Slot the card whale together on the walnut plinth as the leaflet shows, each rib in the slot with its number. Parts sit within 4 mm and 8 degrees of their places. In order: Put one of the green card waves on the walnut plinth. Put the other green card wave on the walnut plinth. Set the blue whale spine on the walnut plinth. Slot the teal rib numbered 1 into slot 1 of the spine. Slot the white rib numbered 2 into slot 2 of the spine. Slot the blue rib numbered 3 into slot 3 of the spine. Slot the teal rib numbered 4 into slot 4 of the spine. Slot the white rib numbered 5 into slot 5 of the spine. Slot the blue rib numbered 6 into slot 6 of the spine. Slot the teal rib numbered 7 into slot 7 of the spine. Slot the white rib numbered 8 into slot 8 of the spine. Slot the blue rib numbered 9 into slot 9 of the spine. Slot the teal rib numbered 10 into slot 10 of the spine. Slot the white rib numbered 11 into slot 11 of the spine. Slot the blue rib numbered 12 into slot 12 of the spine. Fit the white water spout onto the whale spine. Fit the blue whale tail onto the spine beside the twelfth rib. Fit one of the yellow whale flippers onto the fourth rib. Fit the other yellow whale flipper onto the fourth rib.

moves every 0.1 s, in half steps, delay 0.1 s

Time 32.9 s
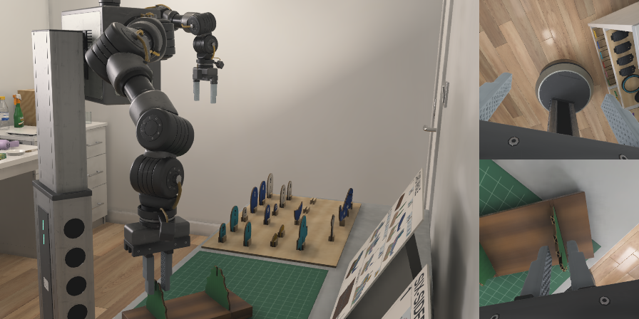C511 R466603480500600500416500445020e439497523 L468545768500600500559500419110e418466800

R512436521501502498504
R533454549501508498500
R555480577500512500500
R566496593500514500500
R568502594502514501500e507510498
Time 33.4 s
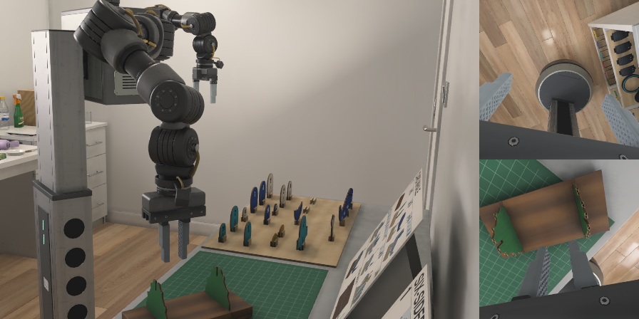C511 R476594494500600499412500452024e435488523 L468545768500600500559500419110e418466800

R568504596502514501500e515518499 Le500502500
R568502596500514500500e527522496
R566500595500514500500
R566502593503514499500
R566502593503514499500
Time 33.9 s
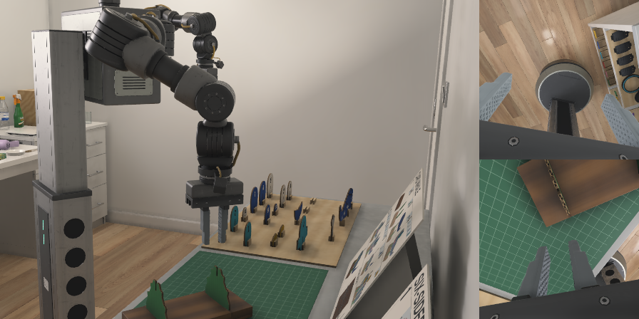C511 R494595519500600500407500464024e442493523 L468545768500600500559500419110e418467800

R566504593500514500500e560524503
R566502593500514500500
R566502595502514501500
R564502593502514501500
R566502593500514500500e591514519
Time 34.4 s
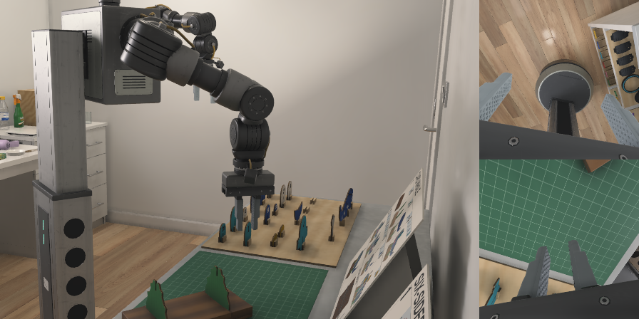C511 R511595544500600500403500476024e462497525 L468545768500600500559500419110e418467800

R566500595500514500500e595510525
R566500595500514500500e601504533
R564502593500514500500
R566500593500514500500
R566500593502514501500
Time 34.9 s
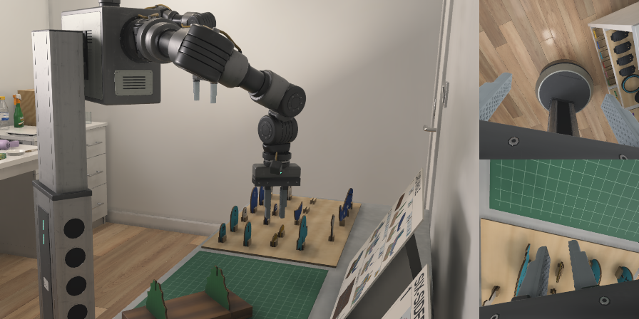C511 R529596569500600499401500489024e489497535 L468545768500600500559500419110e418467800

R566502595502514501500
R566502595500514500500
R566502595500514500500
R566500595500514500500e581496581 Le500500500
R566500593501514498500e572502582
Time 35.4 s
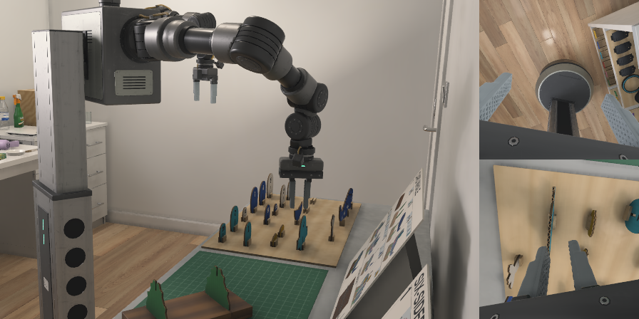C511 R547596594500600499400500502024e515492555 L468545768500600500559500419110e418467800

R564502593500514500500
R566500593501514498500
R564502593500514500500
R564502593500514500500
R566500595501514498500
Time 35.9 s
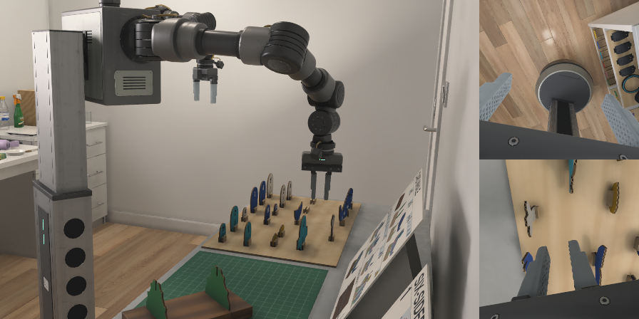C511 R564597619499600500401500515024e531494580 L468545768500600500559500419110e418467800

R566500593501514498500e538504609
R566500593500514500500
R566500593500514500500
R564502593501514498500
R561504585501512498500
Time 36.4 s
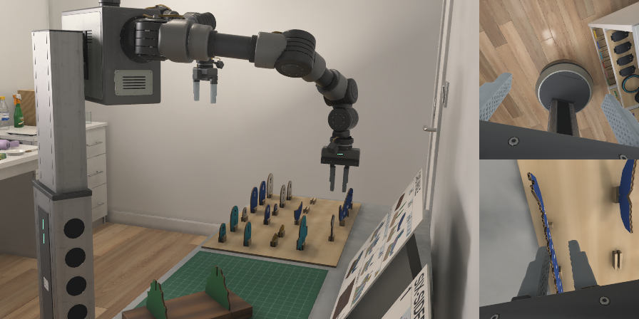C511 R581598644499600500404499528024e538498612 L468545768500600500559500419110e418467800

R540514557501508498500
R522524530
R508520507
hold
hold
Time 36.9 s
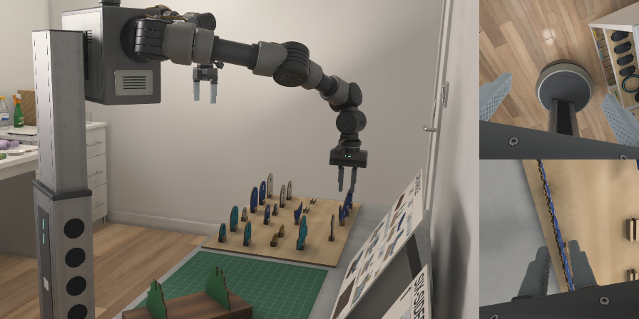C511 R587601652500600500405500531024e537504627 L468545768500600500559500419110e418467800

hold
R501510498
R501522498
R499534497
R501538498
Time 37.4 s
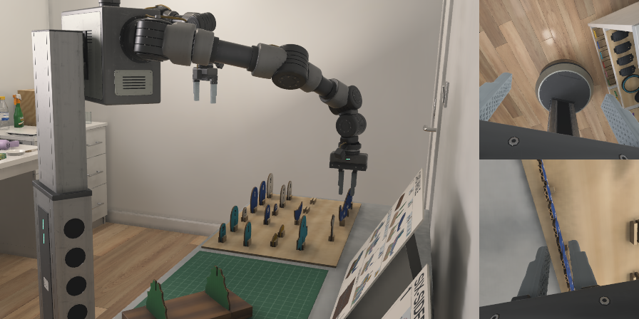C511 R587605652500600500405500531024e536507629 L468545768500600500559500419110e418467800

R501536498
R500528500
R500516500
hold
hold
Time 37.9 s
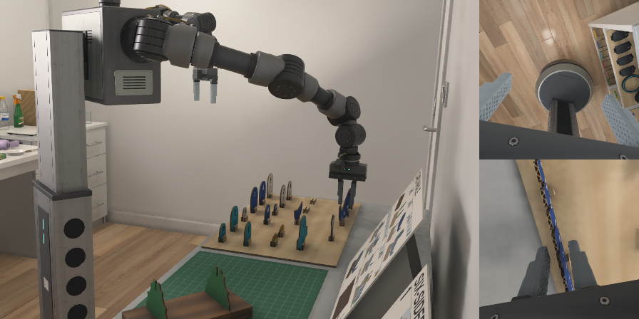C511 R587612652500600500405500531024e535513632 L468545768500600500559500419110e418467800

R500498500500502500476
hold
hold
hold
hold
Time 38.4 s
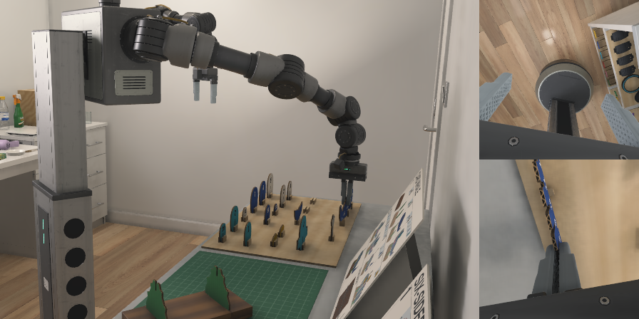C511 R587611652500600500405500532003e535513632 L468545768500600500559500419110e418467800

hold
R500482500
R499462497
R497438497
R492422487
R476418465500504500500e516426413
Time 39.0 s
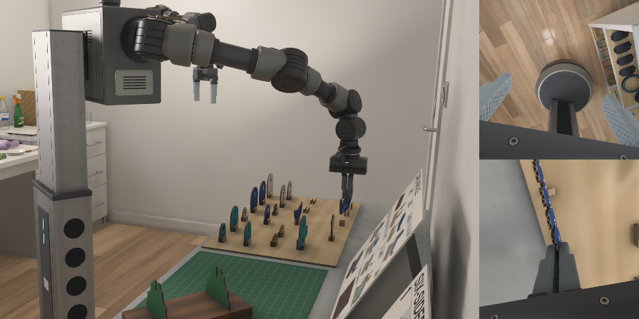C511 R587602651501600500405500532003e538503624 L468545768500600500559500419110e418467800

R458426442499508502500e505430388
R444452421499508502500e493454374
R436478407499510502500e483476372
R433492402501510503500e470488372
R432494404501512503500e463492381
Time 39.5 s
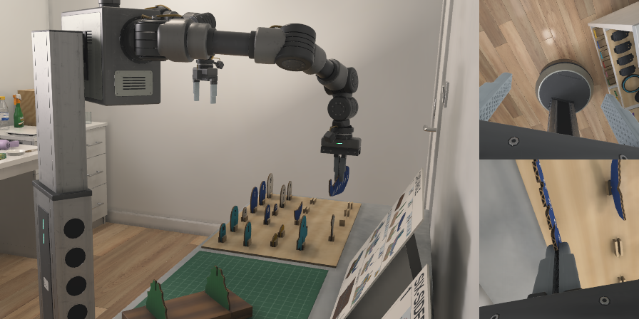C511 R575589633501600500408501538003e535492591 L468545768500600500559500419110e418467800

R431496404499512502500e459496388
R432494404500510500500e453494392
R432496404500510500500
R432494404500512500500
R433496402499512502500
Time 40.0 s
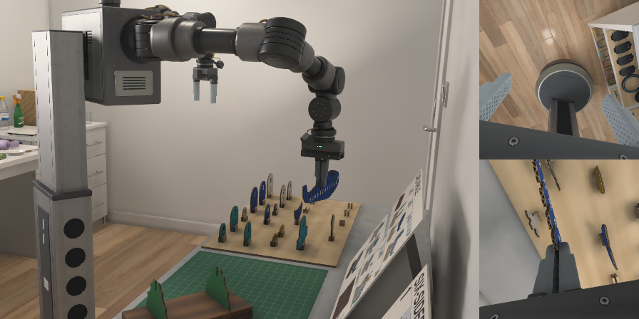C511 R557587608501600500412501548003e521491563 L468545768500600500559500419110e418467800

R434496405499510502500
R434496407499510502500
R432494404500510500500
R434494405500510500500
R432496404500510500500
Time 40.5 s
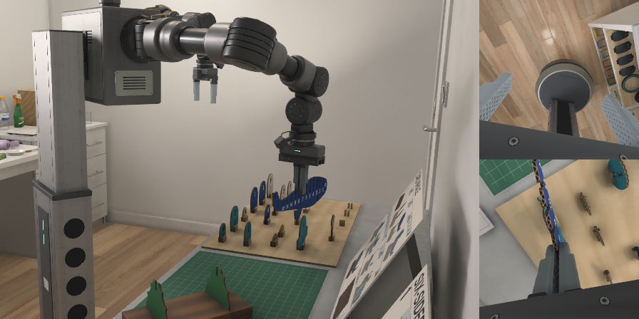C511 R540586582501600500417500556003e499493540 L468545768500600500559500419110e418467800

R434496407500512500500
R434496407499512502500e405486450
R432494404499510502500e407480457
R432494404500510500500
R434494405500512500500
